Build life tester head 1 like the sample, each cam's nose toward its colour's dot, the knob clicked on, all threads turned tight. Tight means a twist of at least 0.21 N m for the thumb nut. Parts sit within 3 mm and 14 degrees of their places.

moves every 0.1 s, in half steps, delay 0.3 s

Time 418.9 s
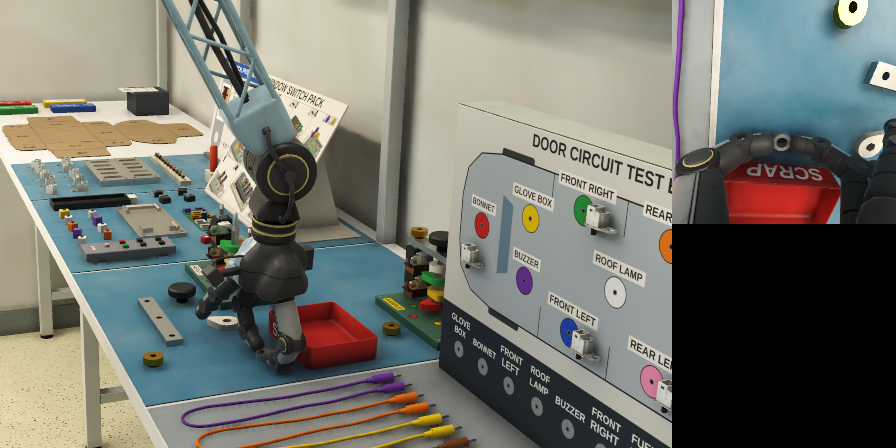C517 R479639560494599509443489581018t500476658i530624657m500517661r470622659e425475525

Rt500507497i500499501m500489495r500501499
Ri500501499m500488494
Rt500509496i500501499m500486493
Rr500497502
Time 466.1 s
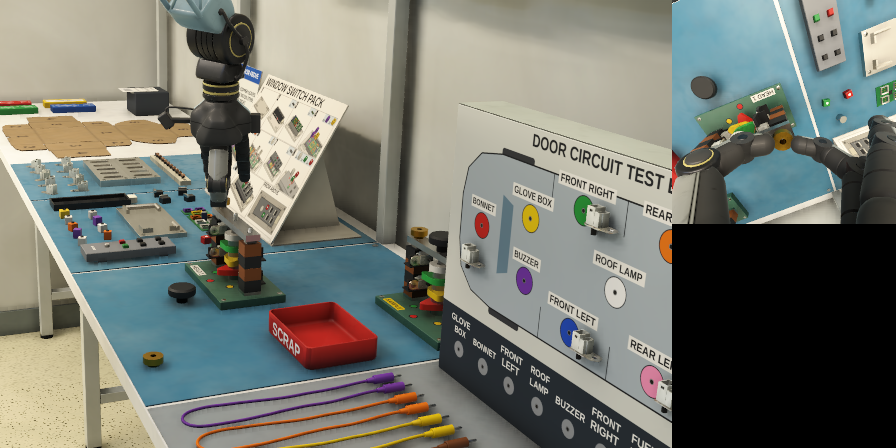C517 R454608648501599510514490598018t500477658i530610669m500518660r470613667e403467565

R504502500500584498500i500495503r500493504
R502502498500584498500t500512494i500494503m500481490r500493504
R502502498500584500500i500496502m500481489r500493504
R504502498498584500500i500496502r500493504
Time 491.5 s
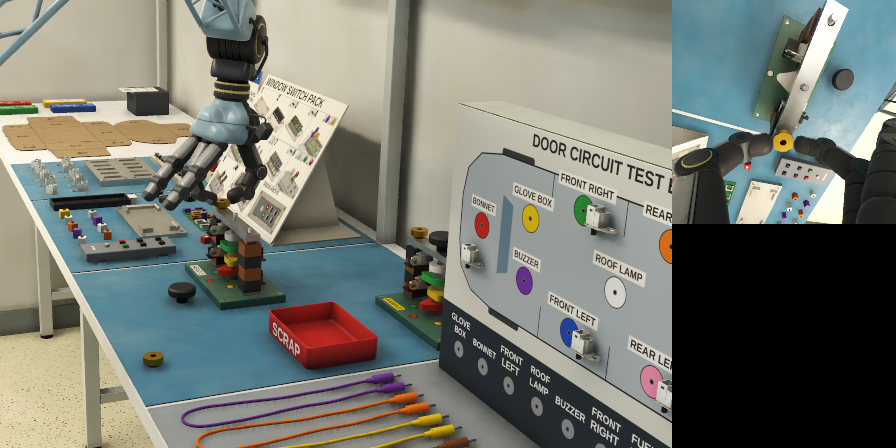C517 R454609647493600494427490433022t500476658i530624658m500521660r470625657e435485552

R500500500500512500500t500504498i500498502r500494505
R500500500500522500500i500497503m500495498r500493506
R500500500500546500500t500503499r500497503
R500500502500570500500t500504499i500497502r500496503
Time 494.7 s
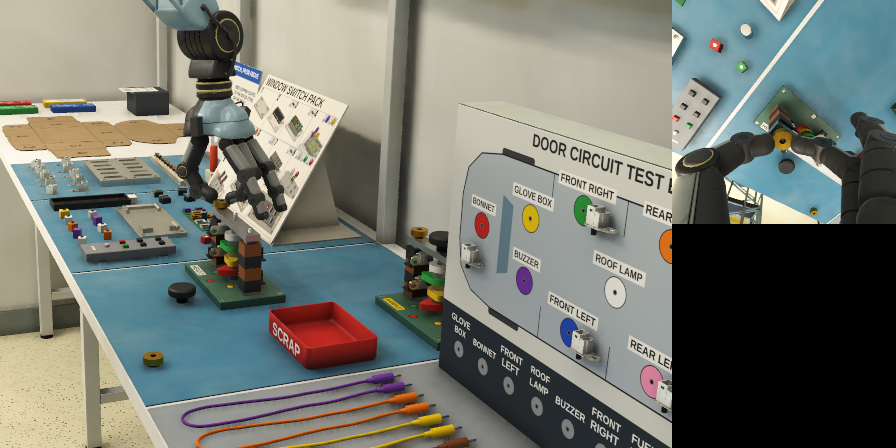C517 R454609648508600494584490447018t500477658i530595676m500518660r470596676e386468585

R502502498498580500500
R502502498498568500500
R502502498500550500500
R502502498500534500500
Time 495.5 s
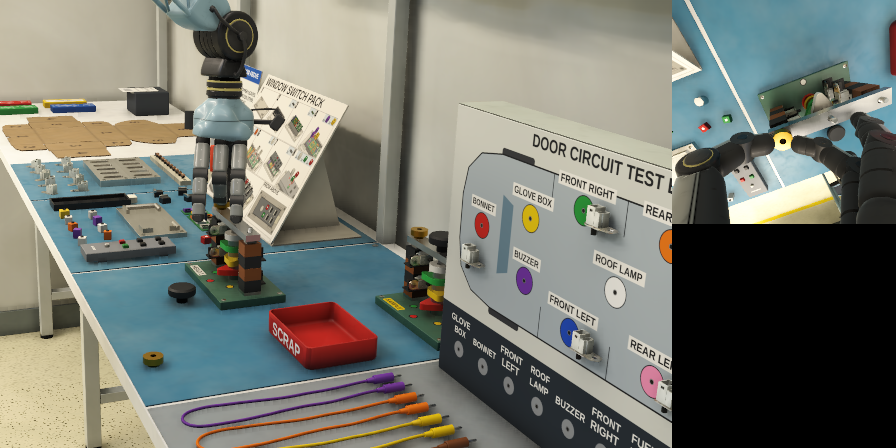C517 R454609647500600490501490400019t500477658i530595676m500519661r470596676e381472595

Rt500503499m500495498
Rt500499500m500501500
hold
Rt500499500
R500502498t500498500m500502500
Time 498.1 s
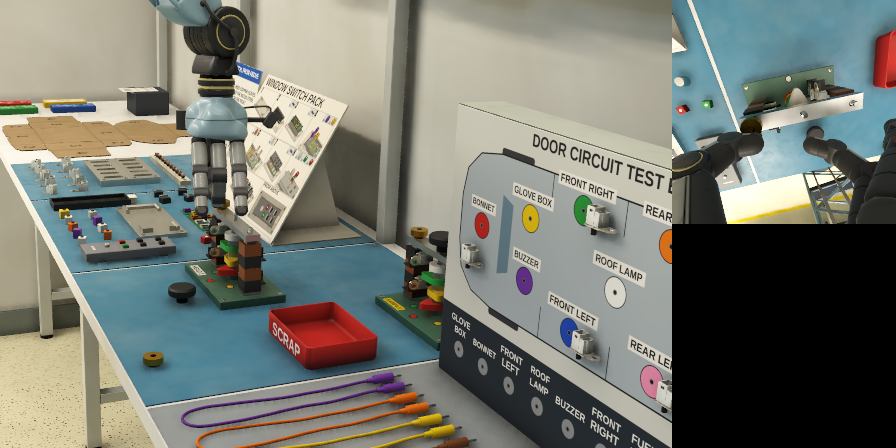C517 R453607631502600492528491405047t500463658i530624657m500534660r470625657e380464581

R486536381502442502500
R486536383502442502500
R487536387502444502500
R487534392502448504500
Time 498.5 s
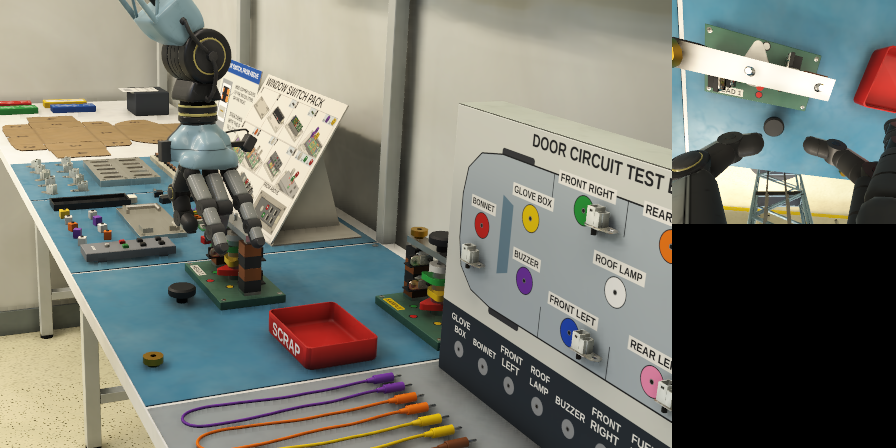C517 R450615606504600495566494425047t500463658i530624657m500534660r470625657e382459567

R487532400500452504500
R490530408500456502500
R490526412500456502500
R490526414500458502500
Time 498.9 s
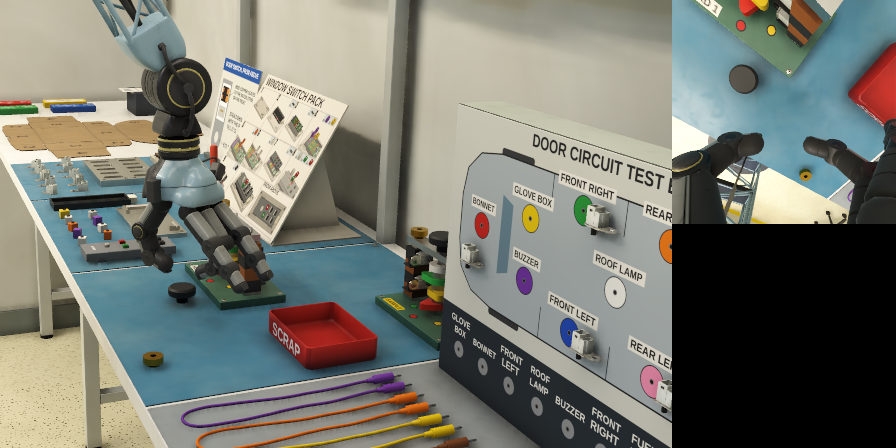C517 R447622582503600499590496456047t500463658i530624657m500534660r470625657e386457556

R490526414500458502500
R490524424498464502500
R493520438498470502500
R496514458500478502500
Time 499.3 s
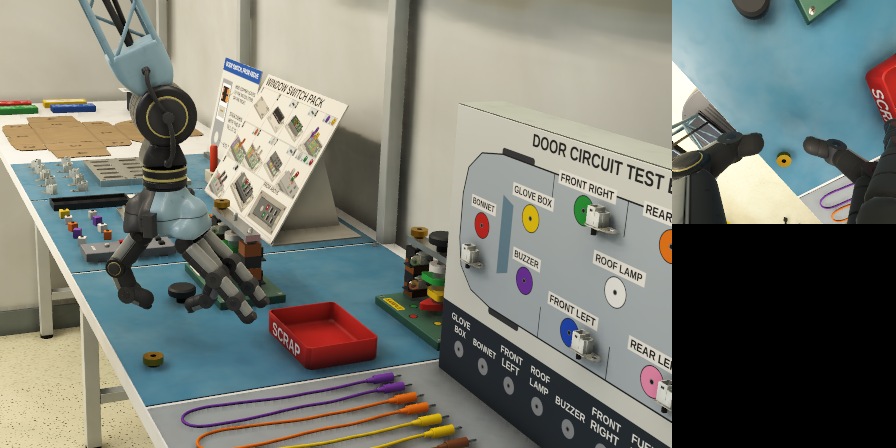C517 R445628564503600500599497486047t500463658i530624657m500534660r470625657e391457548

R497510472500486500500
R497504482498494500500
R500502494498498500500
hold
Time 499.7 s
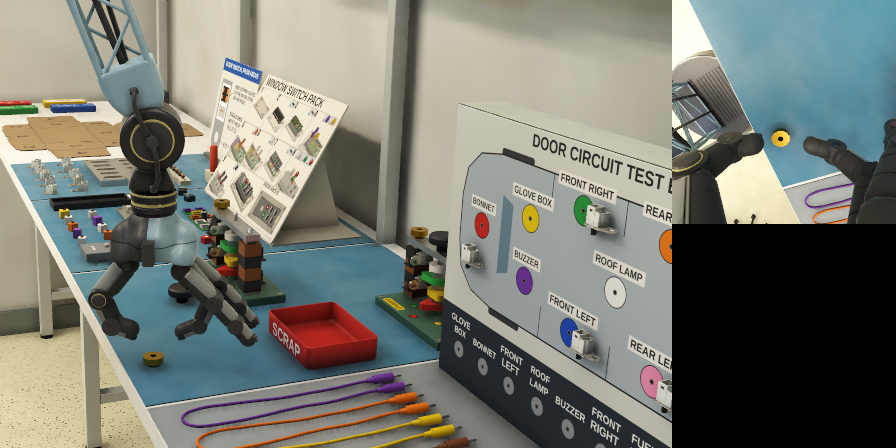C517 R444632552501600500600499507047t500463658i530624657m500534660r470625657e394458542

R500500500500500500500
hold
hold
hold
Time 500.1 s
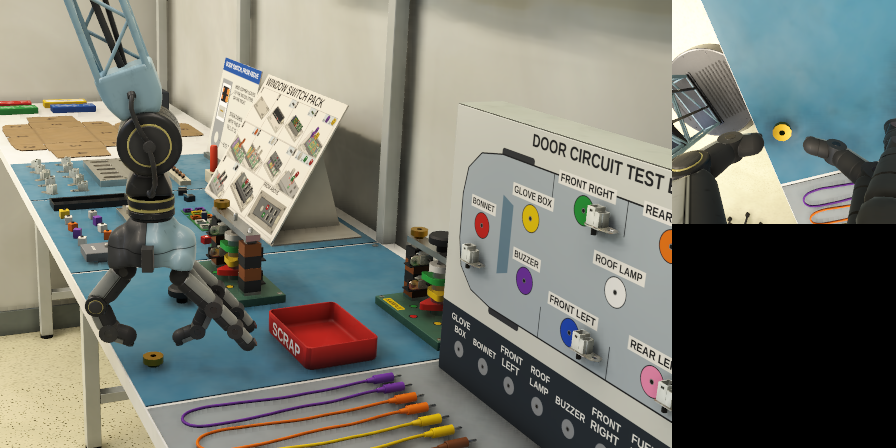C517 R443632551501600500600499509047t500463658i530624657m500534660r470625657e395458542

R500512500t500503500m500497500
R498524502t500504500m500495500
R500532502
R500530500t500503500m500495500
R498524500t500506500m500495500
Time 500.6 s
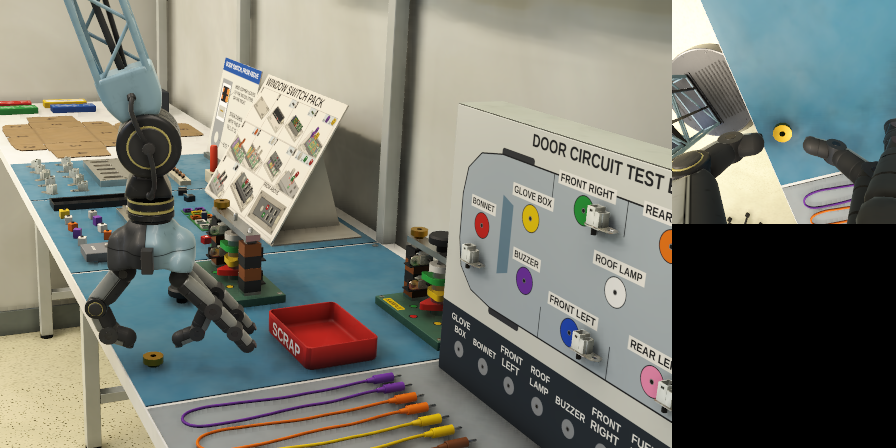C517 R443635551501600500600499509043t500465658i530624657m500532660r470625657e397459543

R498516500
Rm500495500
Rt500504500m500496501
Rm500496500
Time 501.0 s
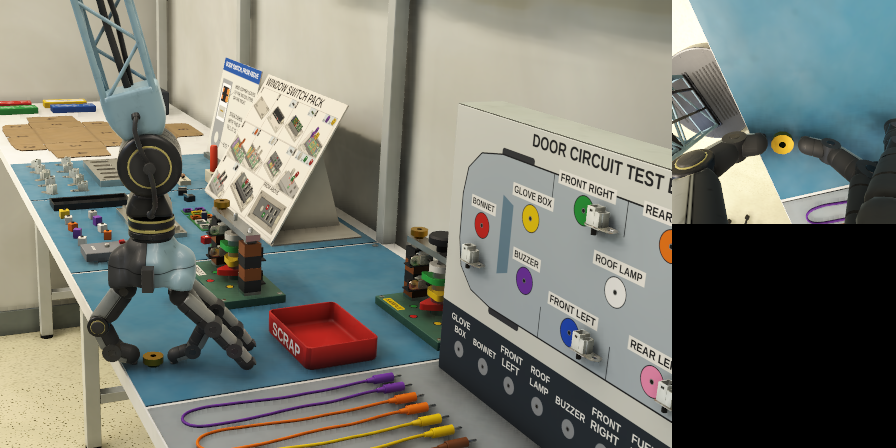C517 R443640551501600500600499509033t500470658i530624657m500526660r470625657e403462545

Rt500503500m500495500
Rt500504500m500495500
Rt500504500m500499500
Rt500502499i500499501m500496498r500499501
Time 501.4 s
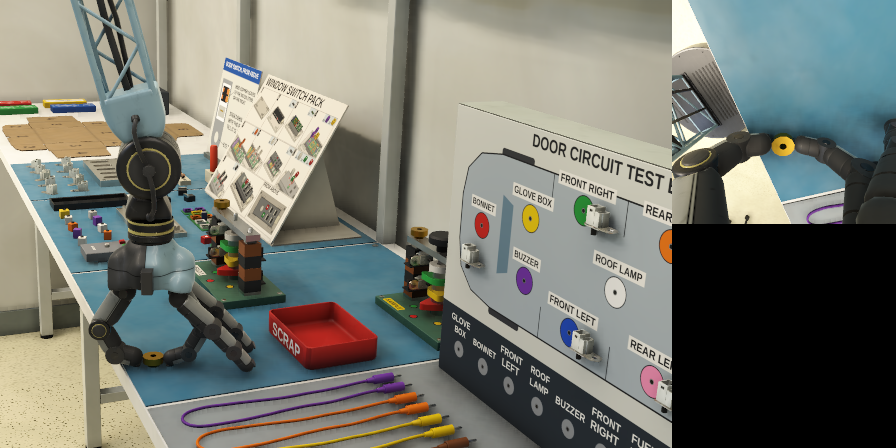C517 R443640551501600500600499509025t500473658i530624657m500522660r470625657e403462544

Rt500507496i500496504m500487493r500494505
Rt500512493i500493506m500478487r500493506
Rt500513493i500492506m500478487r500493506
R500500500t500514493i500492506m500477488r500492506
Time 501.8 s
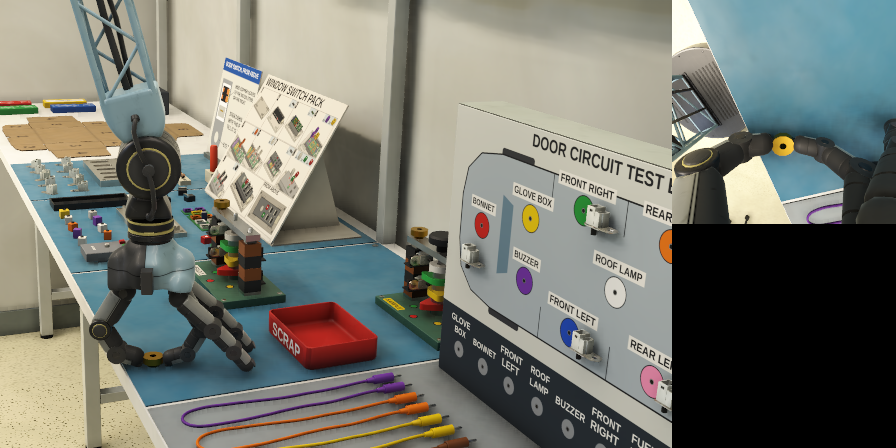C517 R443640551501600500600499509022t500475658i530624658m500520660r470623658e403462544

Ri500492506r500492506
Ri500492505r500492506
R498490500i500492505r500492505
R498478500i500492505r500492505
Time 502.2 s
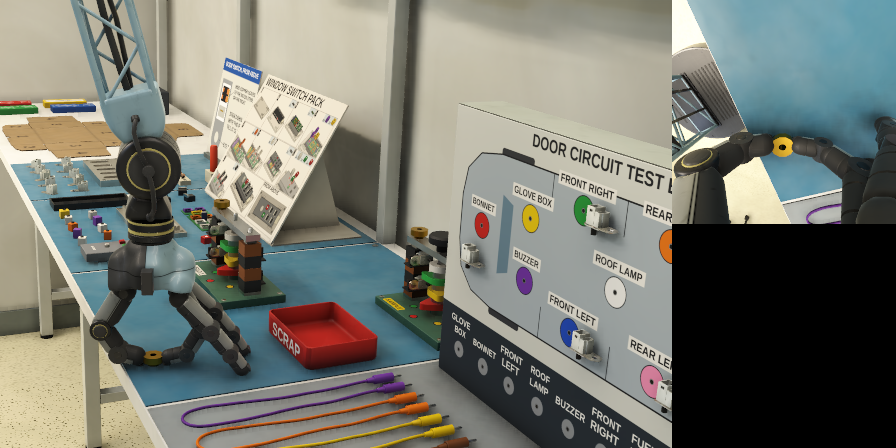C517 R443640551502600500600498509019t500476657i530616663m500519659r470616664e403462544

R502462510500496502500i500492505m500477487r500492505
R511448524500488502500i500492505r500492505
R523436553500474502500i500492505r500492505
R532428581500462500500i500492504r500492504
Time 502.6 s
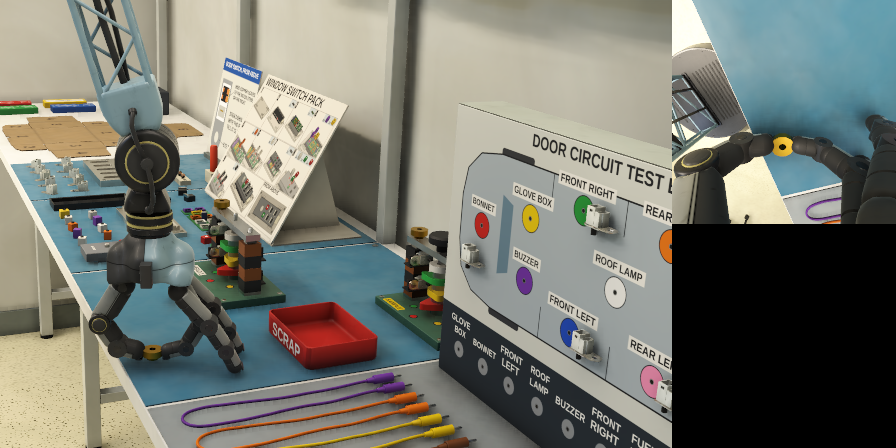C517 R443636552502600500600498510019t500476657i530608669m500519660r470608669e398460544

R538426594500454500500i500492504
R539426598500452500500
R541426596500452500500i500496502r500496502
R539430598500452500500
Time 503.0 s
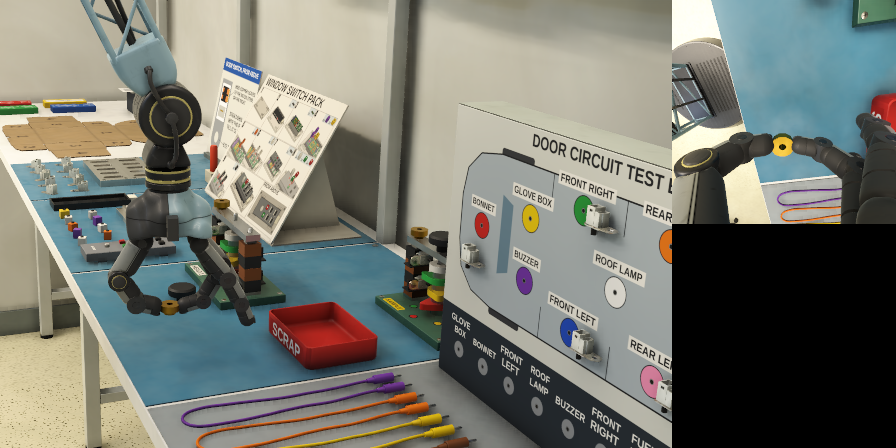C517 R449621567502600500594498534019t500476657i530598674m500519660r470598675e388456544

R541442604500450500500
R543460610500446500500
R545486612500446500500
R543504606500448500500
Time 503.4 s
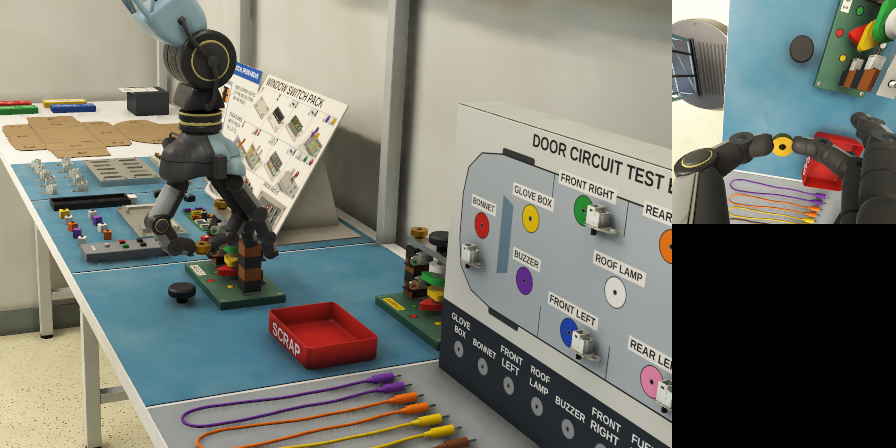C517 R457607587502600500576499565019t500476657i530595676m500519660r470595676e385456547

R534512584502460500500
R523510559502472500500
R514504533502482500500
R509504522502488500500
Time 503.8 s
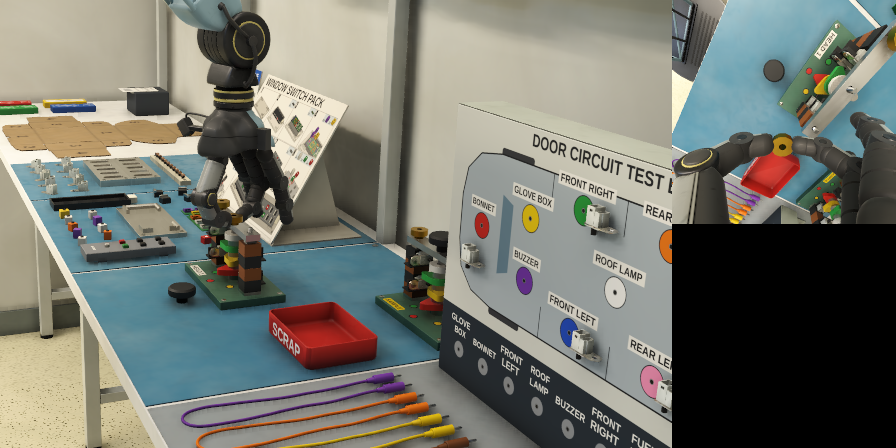C517 R465606607501600499551500586019t500476657i530595676m500519660r470595677e394459553

R505502512
hold
hold
hold
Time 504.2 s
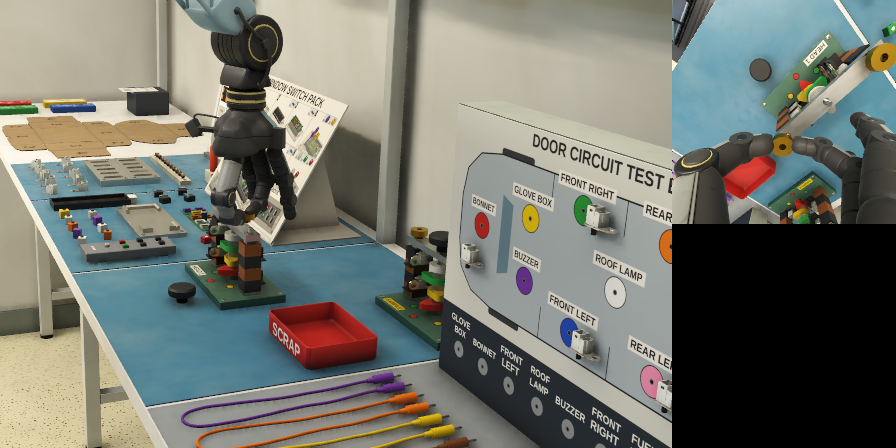C517 R468607615501600500540499592019t500476657i530595676m500519660r470595677e400463557

hold
R506502504502500498500
R512504505504500496500
R510510506
R502514502
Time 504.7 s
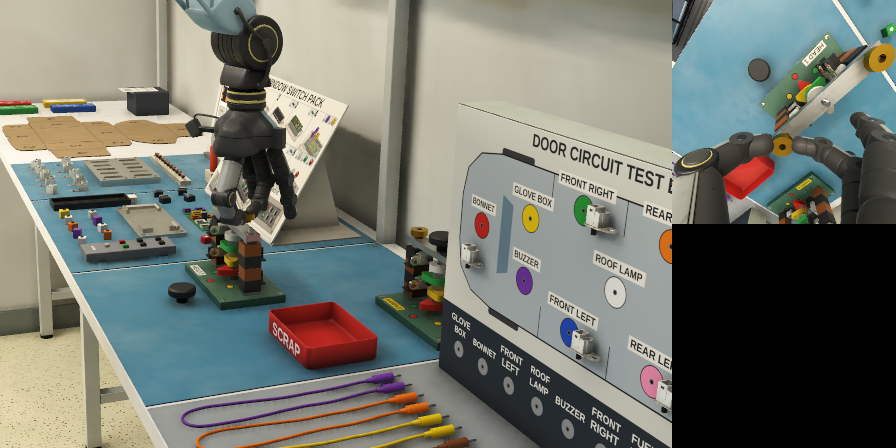C517 R468607615501600501540499592019t500476657i530595676m500519660r470595677e400463557

R500514500
R500512500500502500500
R500506500500512500500
R500502500500526500500
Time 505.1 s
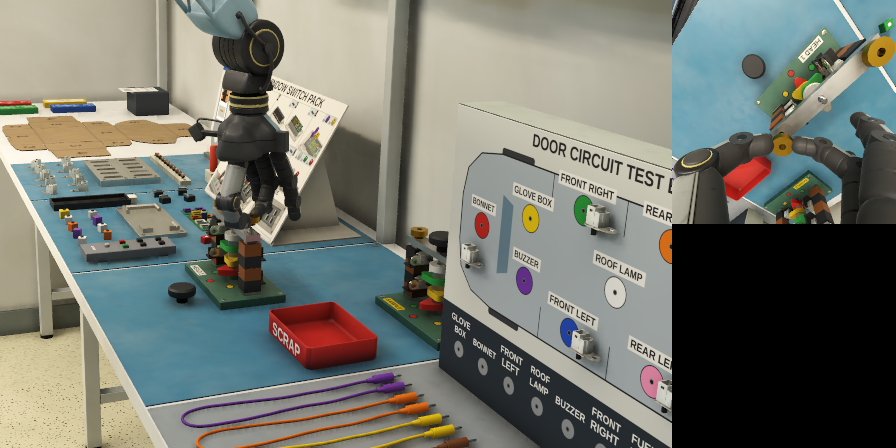C517 R469609616503600502540497592019t500476657i530595676m500519660r470595677e401464557

R500500500500548500500
R502500500500566500500
R502500500500580498500
R502500500500588498500
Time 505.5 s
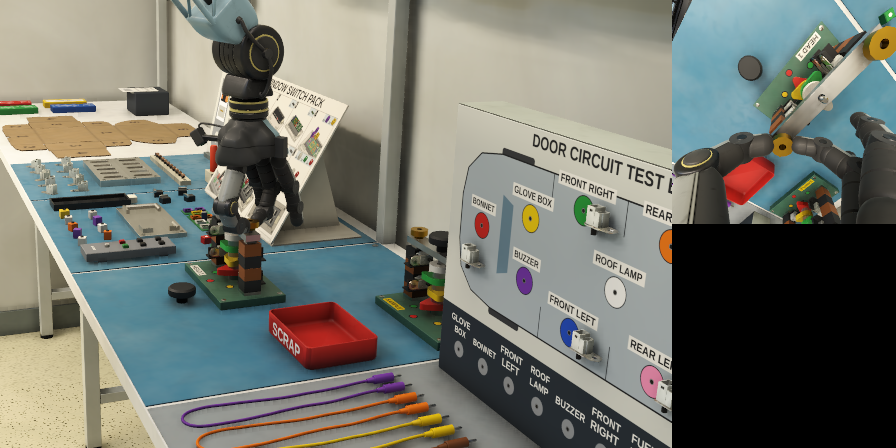C517 R469610616503600502551497586019t500476657i530595676m500519659r470595677e401464559

R502500498500592500500
R502500498500592500500
R500500498500592500500
R500500498500594500500
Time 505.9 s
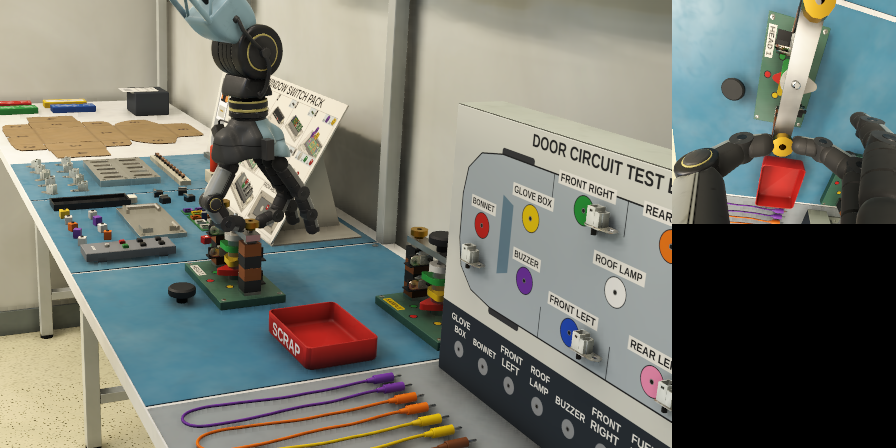C517 R470610616504600500590496542019t500476657i530595676m500518659r470595677e397464565

R500500498500594500500
R500500498498596500500
R500500498498596500500
R500502498498596500500
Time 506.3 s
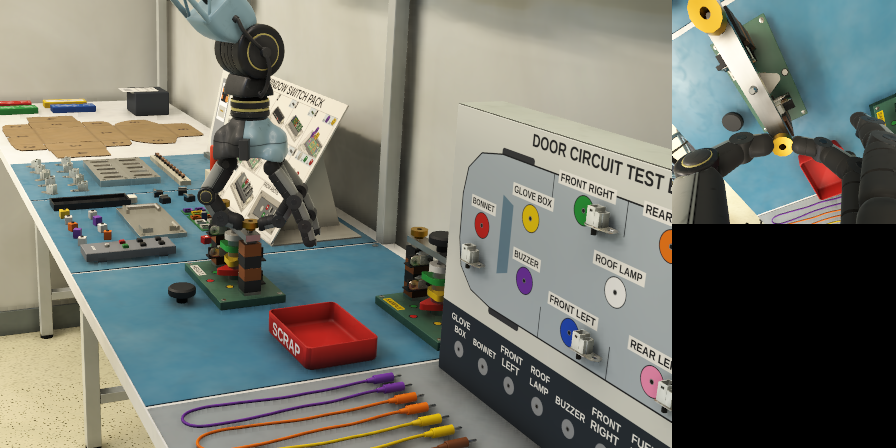C517 R470610615503600498597497476019t500476657i530595676m500518659r470595677e394465570

R498500498500596498500
R498500498500598498500
R498500498500600500500
R498500498500600500500
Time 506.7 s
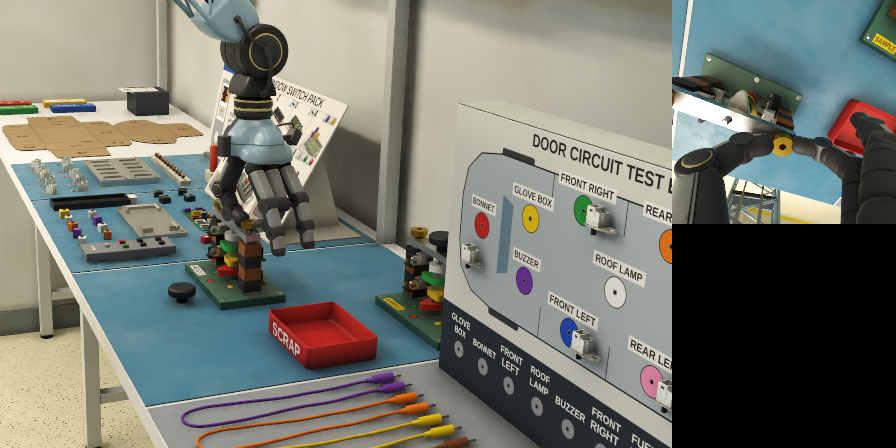C517 R470610615500600496559497419019t500476657i530595676m500519659r470595677e392466577

R498500498498600500500
R498500498498600500500
R498502498500594500500
R498500500500582498500
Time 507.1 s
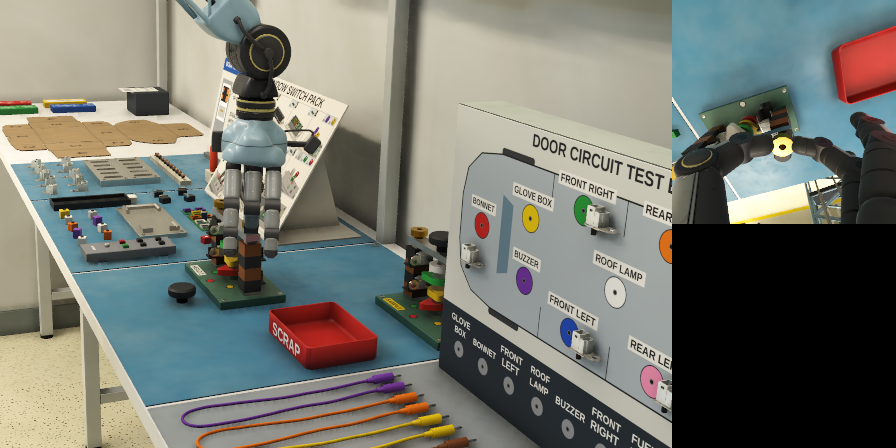C517 R470610614498600497490497401019t500476657i530595676m500518660r470595677e389468583

R498500500498562500500
R498500500500532500500
R498500500500510500500
hold
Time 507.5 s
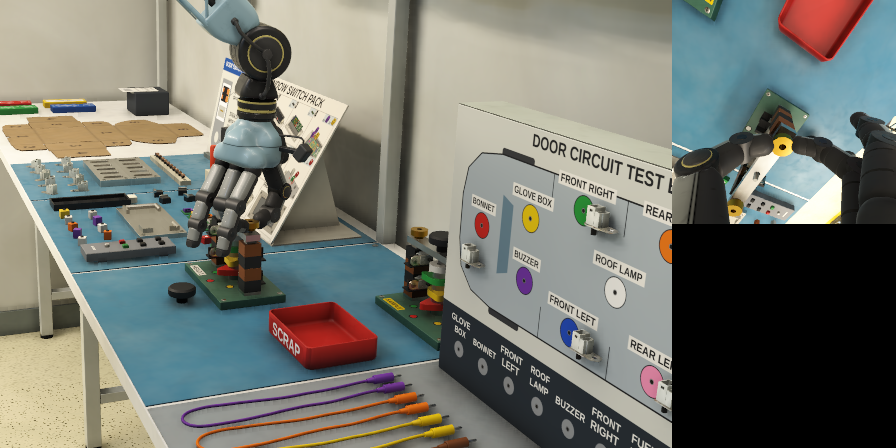C517 R469611615497600499433497426019t500476657i530595676m500519659r470595677e386469588

hold
Rt500508497m500485493
R498498500498492502500t500501500m500497499
R500494500496480502500t500499500m500499500
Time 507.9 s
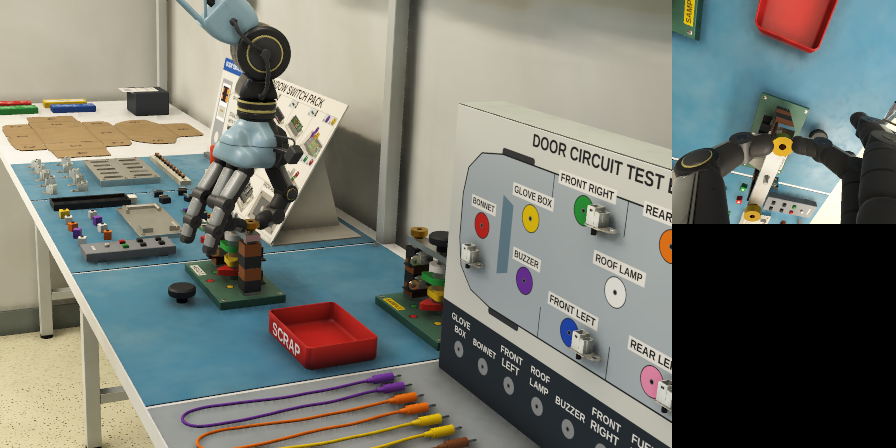C517 R469611615496600499426496433019t500476657i530595676m500518659r470595677e385469588

R500492500494462502500m500501500
R500490502494432502500t500500499m500500499
R500490502494402502500t500500499m500500499
R500492500496390502500t500496500m500503499
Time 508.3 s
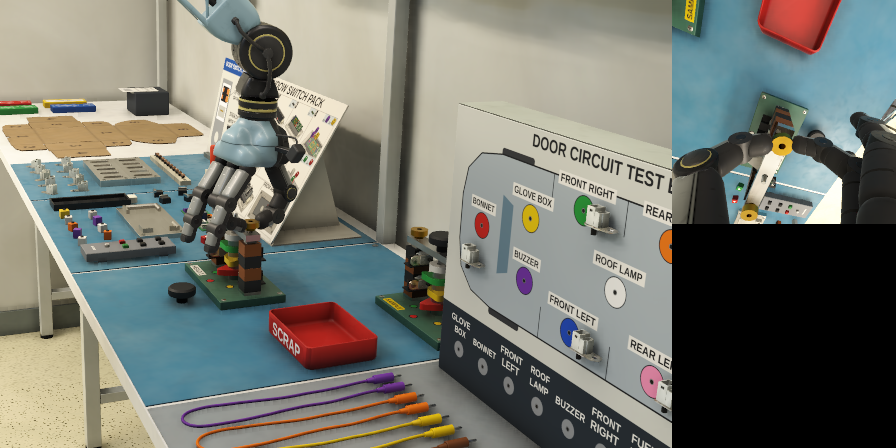C517 R469610614495600497432494426022t500474658i530595676m500520661r470595677e386469588

R500494500498390500500t500496500m500503499
R502498500498394500500t500497500i500504498m500504499r500504498
R502498500500398500500t500500501i500515492m500503500r500516491
R500500500500402500500t500502500i500517491r500523486
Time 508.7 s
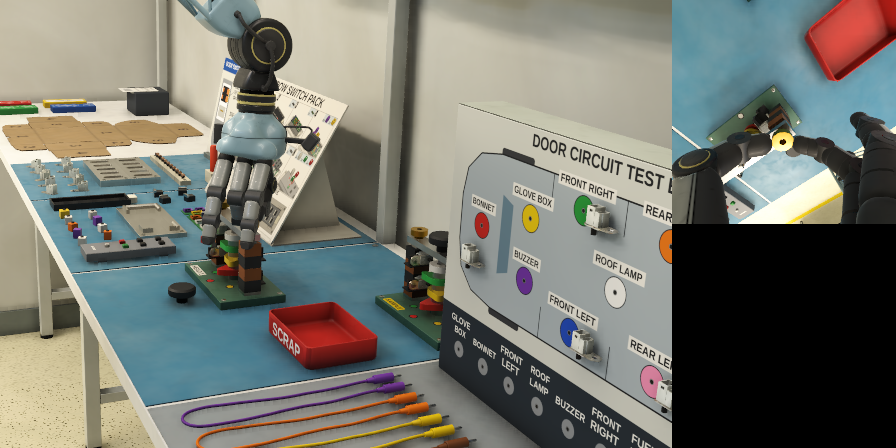C517 R469608615499600490495490401026t500472657i530595676m500522660r470595677e387467583

R500500500502404500500i500516490r500522486
R500500500502408500500t500501500i500515490r500515489
R500500500500410500500i500513490r500509493
R500498500500414500500i500510492r500505495
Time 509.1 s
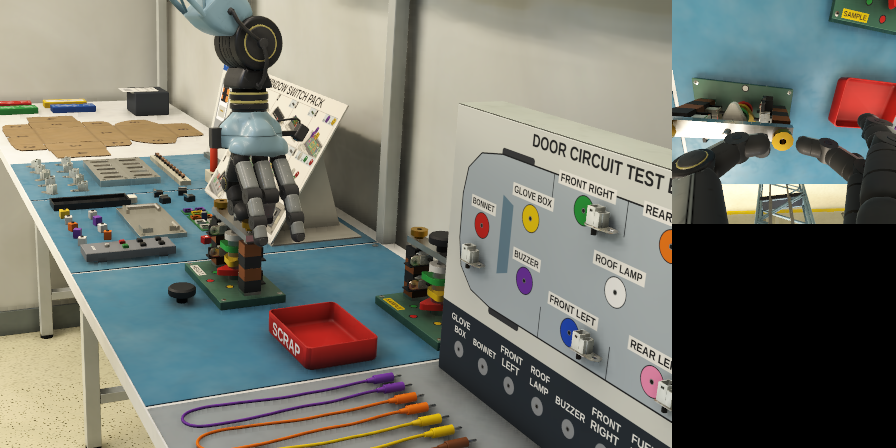C517 R470608615506599492563490423030t500471658i530609669m500525660r470611667e388464576

R500498500502416500500r500503497
R500500498502416500500
R500500498500418500500i500503497r500502499
R500500502500418500500
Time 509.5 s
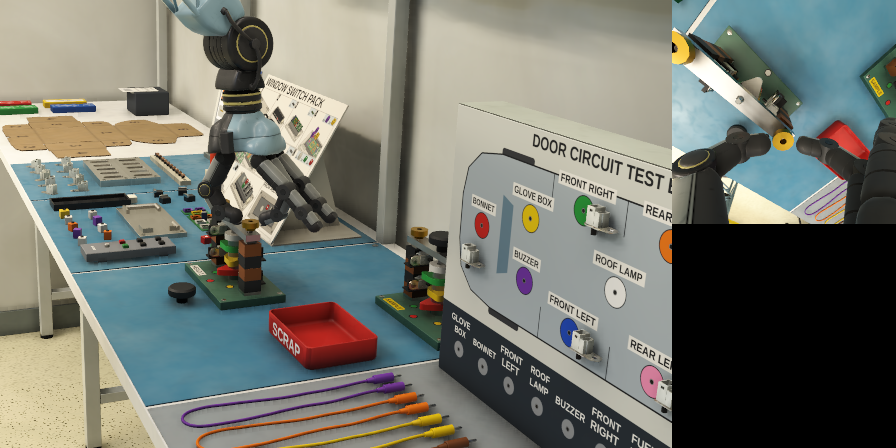C517 R470608615510599497597490477030t500472658i530620661m500525660r470623658e390462569

R500500502500418502500
R500500500500418502500i500503497
R500500498502418502500i500503497
R500500500502418500500i500503497
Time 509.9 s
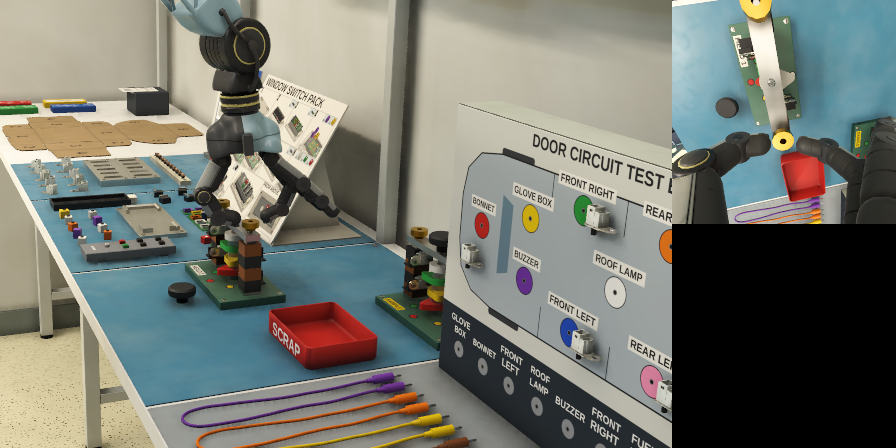C517 R470608615510599503592490537030t500472658i530619662m500525660r470625656e394462562

R500500500500418500500i500507494
R500500500500418500500
R500500500500416502500
R500500498500416502500
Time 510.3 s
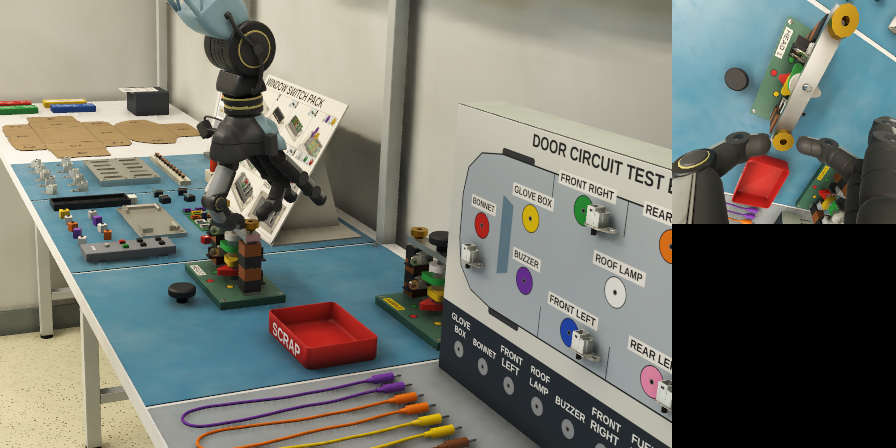C517 R470608615506599508556490582030t500472658i530617663m500525660r470625657e398462556

R500500500502414502500
R498500500502412502500
R500500500500410500500
R500500500500406500500
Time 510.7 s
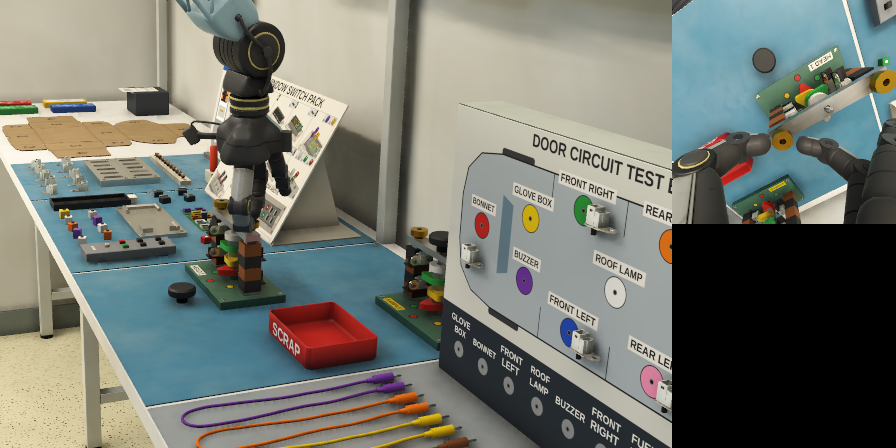C517 R469608615500600510498490600030t500472658i530625657m500525660r470625657e404464550

R500500500500402500500
R502500498500400502500
R500500500500400502500
R500502500500398500500
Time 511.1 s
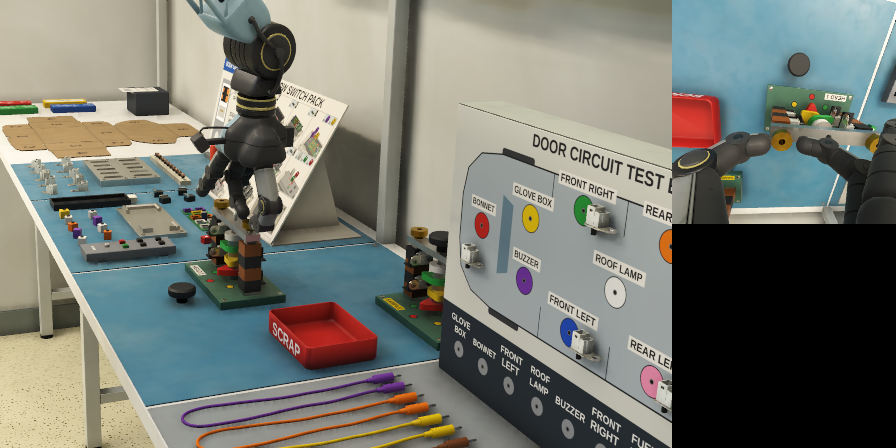C517 R469608615494600508436490577030t500472658i530625657m500525660r470625657e411467545

R500500500502394500500
R500500498500394500500
R500500500500406500500
R500500500500424500500
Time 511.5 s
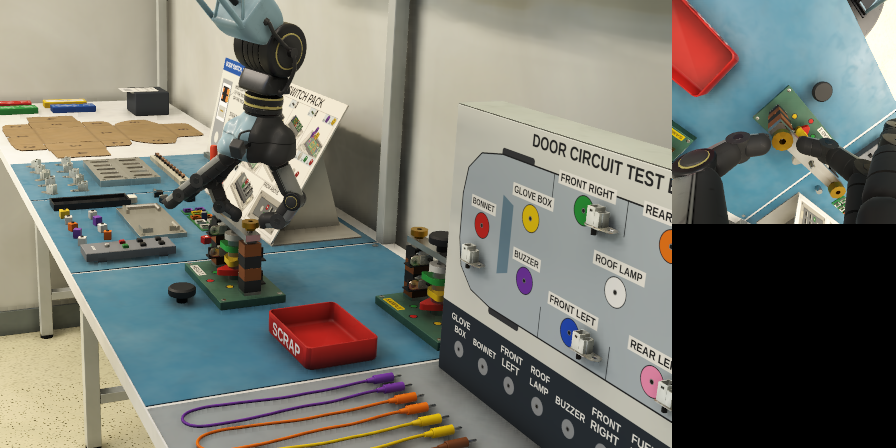C517 R469608615490600501401490513030t500472658i530625657m500525660r470625657e418471541

R500500500500454500500
R500500500
hold
hold
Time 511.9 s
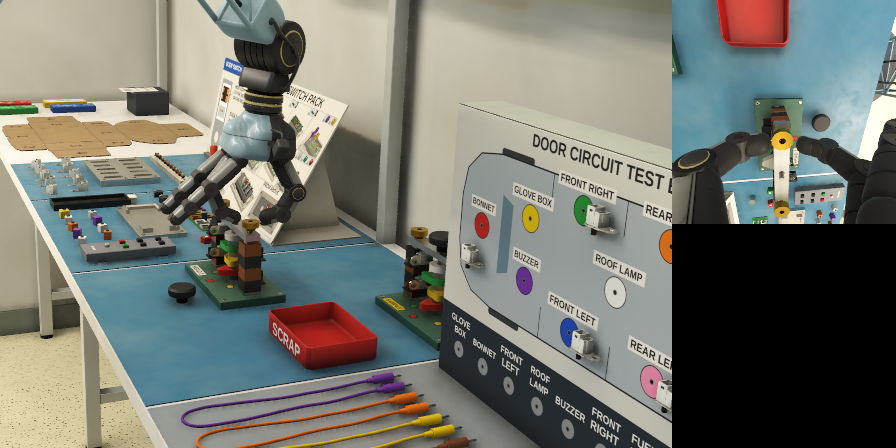C517 R469608615491600496413490452030t500472658i530625657m500525660r470625657e423474538

Rt500501500m500499500
Rt500505500m500496500
R500500500500502500500m500495500
R500500500500504500500
Rt500499500m500495500
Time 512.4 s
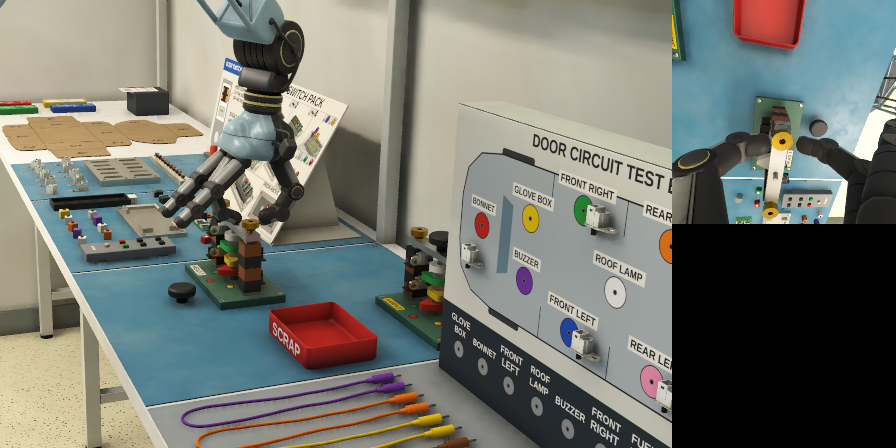C517 R469608615491600495414490450029t500472658i530625657m500525660r470625657e423473538

R498500498500502500500t500498500m500495500
R498500498500504500500
R500500500500506500500t500503498i500499501m500497498r500498501
R502500500500512500500i500497503r500497503
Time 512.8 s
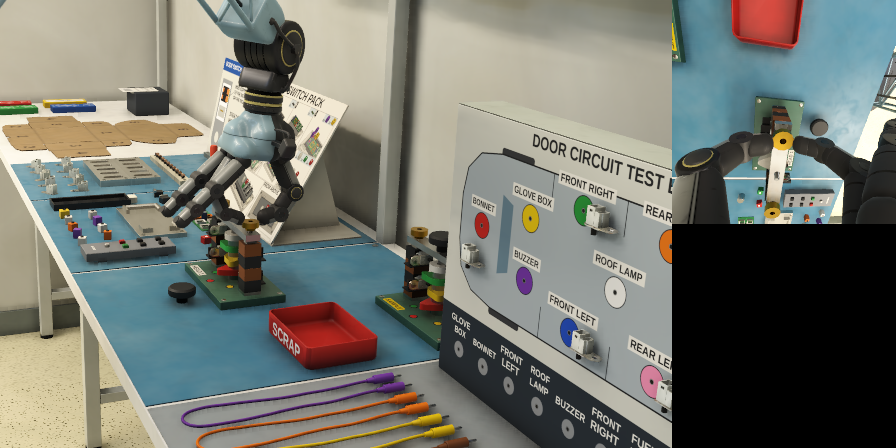C517 R469608615491600495413490451022t500475658i530625657m500520660r470625657e423473538

R502500500500524500500t500505499i500496503m500496498r500495504
R500500500500546500500i500496503r500494505
R498500500500570500500r500497503
R498502500500588500500i500495504
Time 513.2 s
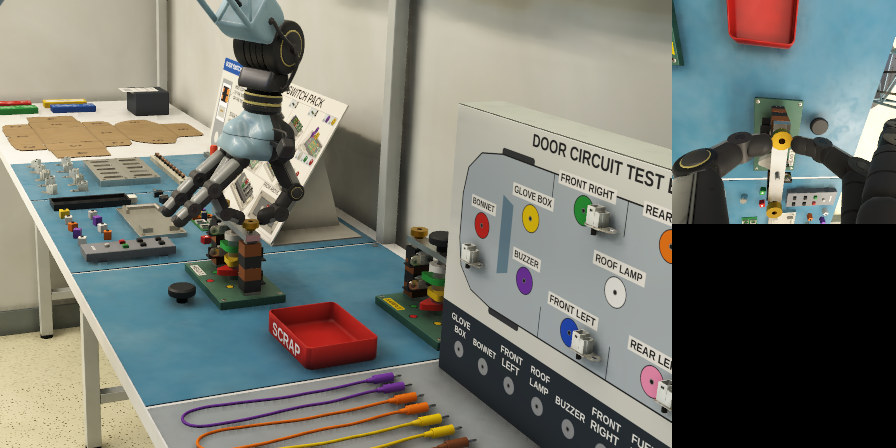C517 R469608615491600496410490458021t500475657i530623658m500519660r470623658e422473538

R498502500500598500500
R500502500500604500500
R500502500500604500500
R500502500500602500500t500504499i500498501m500494497r500501499
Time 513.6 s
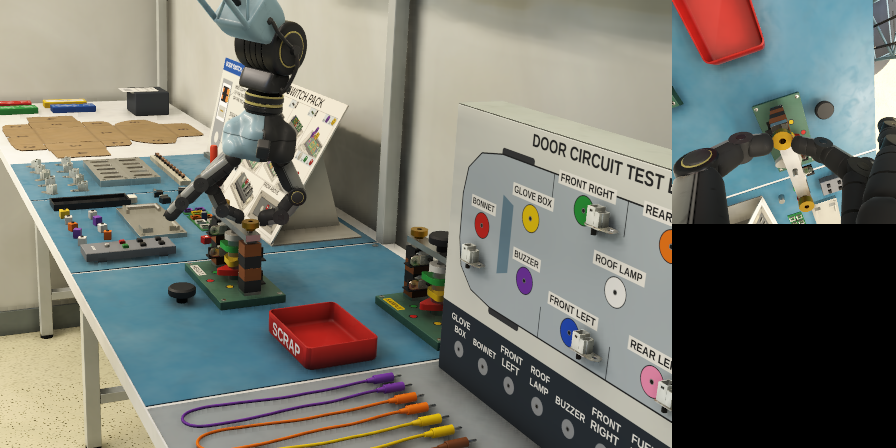C517 R469608615490600501401490509020t500475658i530618662m500519660r470617664e417470541

R500502500500598500500i500497502m500493497
R498502500500596500500t500504498i500497502m500492496r500499500
R500502500500592500500t500505498i500497502m500491496
R500502500500590500500t500506498i500497502m500490495r500501499
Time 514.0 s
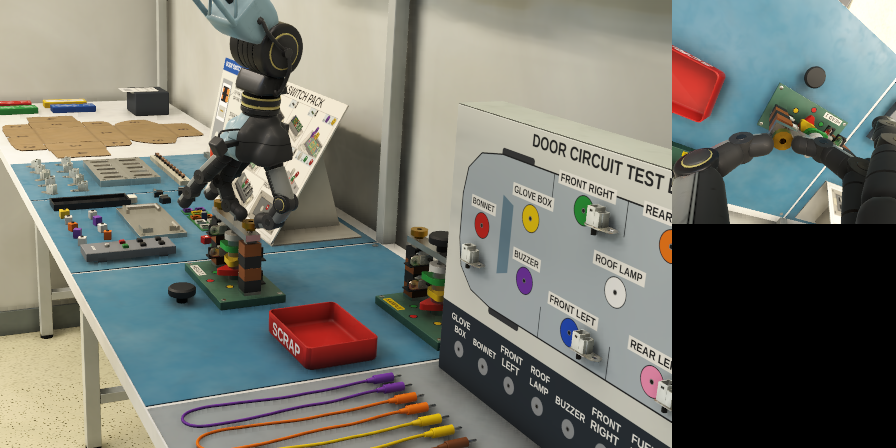C517 R469608615494600508434490574020t500476658i530615665m500519660r470618663e410466546

R500502500500588500500i500496502m500489495r500502498
R500502500500588500500
R500502500500586500500t500507497i500496502m500487494r500503498
R500502500498582500500
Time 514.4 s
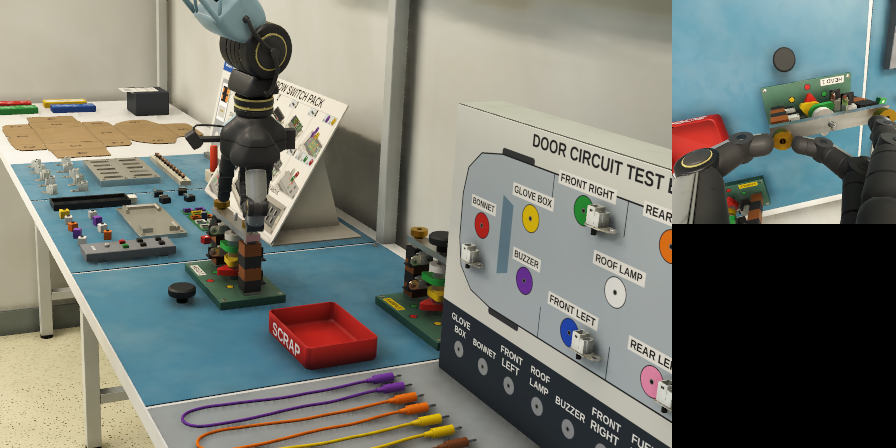C517 R469608615500599510494490599020t500476658i530611667m500519660r470612667e403463551

R500502500498580500500t500508497i500497503m500486493r500503498
R500502500500582500500
R500502500500582500500t500509496i500496503m500484492r500499501
R500502500498582500500
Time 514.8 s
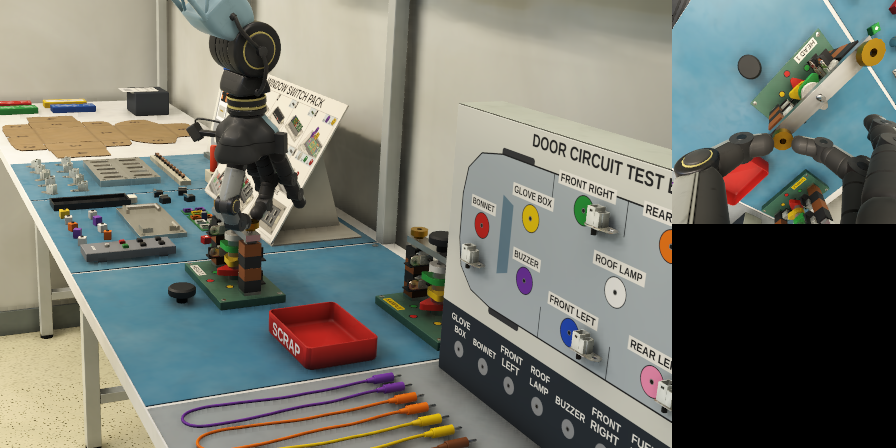C517 R470608615505600508553490584020t500476658i530607669m500519660r470613666e397462557

R500502500498582500500t500510496m500483491r500498501
R500502500500582498500i500497501m500482490r500498501
R500502498500582498500t500511495i500496502m500481490r500498502
R500502498500584500500i500496502m500481489r500494504
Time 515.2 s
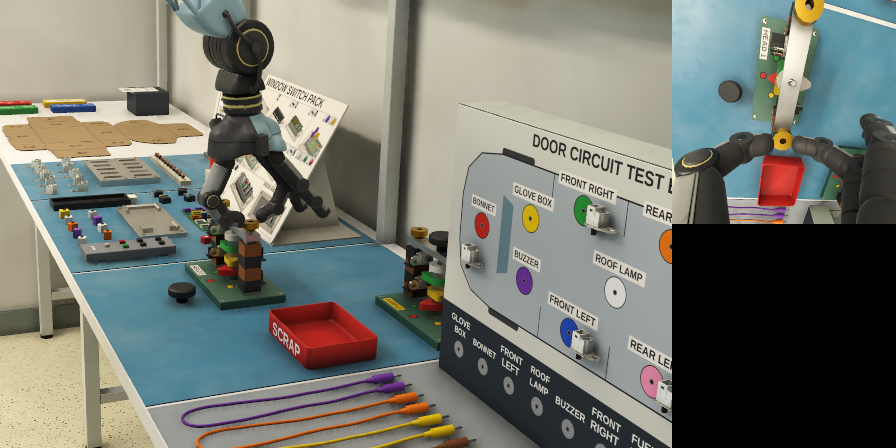C517 R470608615509600504591490540020t500476658i530604672m500519660r470613667e393462563

R500502498498588500500i500496502m500480489r500493504
R500502498498588500500i500496502m500479488
R500502498498590500500
R500502498500590500500t500512494i500497501r500495503
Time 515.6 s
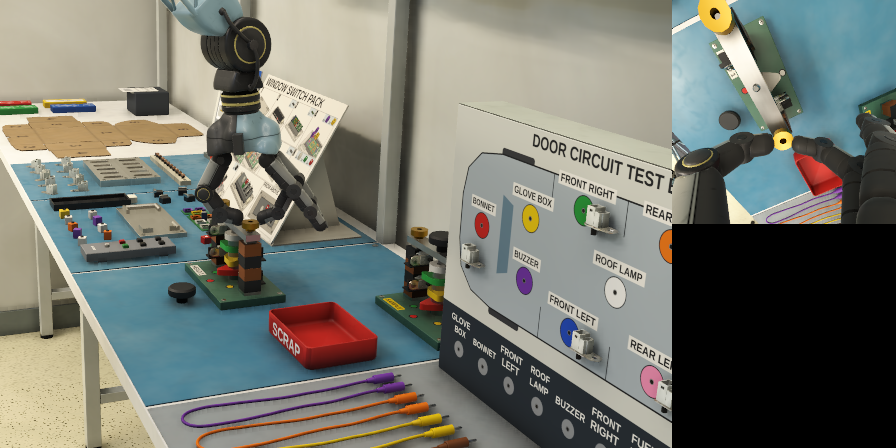C517 R470608615510600498598490480020t500476658i530600674m500519660r470609670e390463570

R500502498500592498500r500494503
R500502498498596498500
R498502498498600500500
R498502498500602500500i500499500r500497501
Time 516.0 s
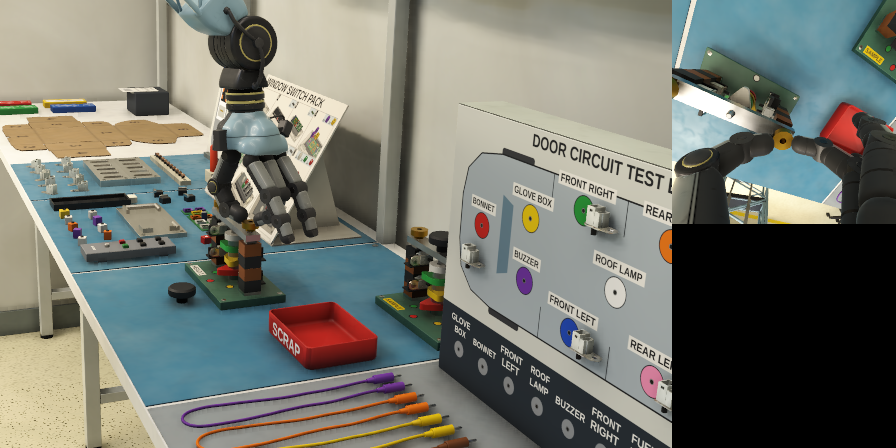C517 R470608615506600493565490425020t500476658i530596676m500519660r470602673e388465578

R498502498500604500500
R498502498498606500500r500497501e499516530
R498502498498604500500
R498502500500590500500
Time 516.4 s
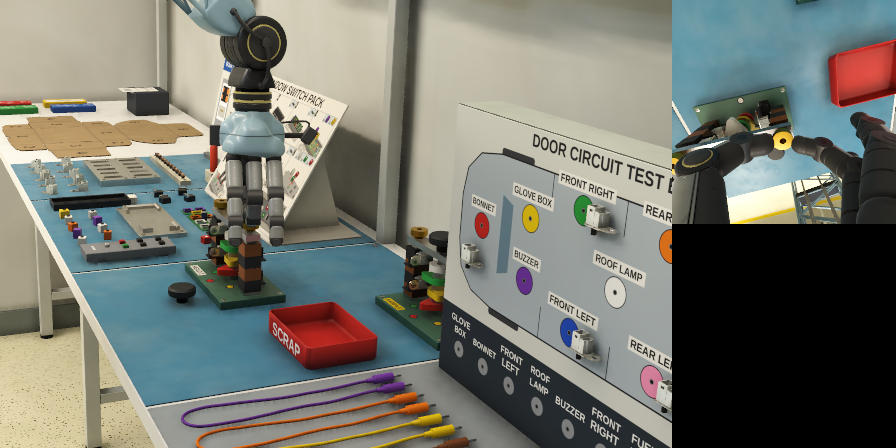C517 R469608615500600490499490400020t500476658i530595676m500519661r470597676e386468585

R498502500500572500500
R498502500500542500500
hold
hold
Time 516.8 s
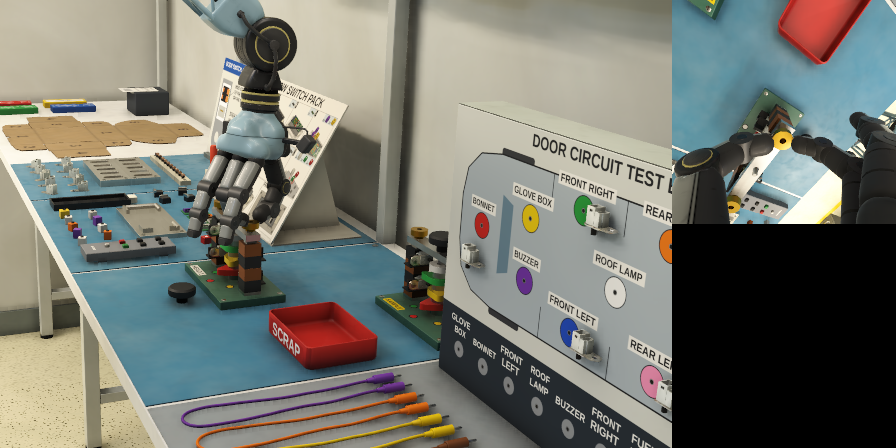C517 R469608615493600493435490425020t500476658i530594676m500519661r470595676e386470590

hold
Rt500506497m500489494
R498502500498492502500t500499500m500499500
R498502500498480502500m500501500
R498502500500462500500t500499500
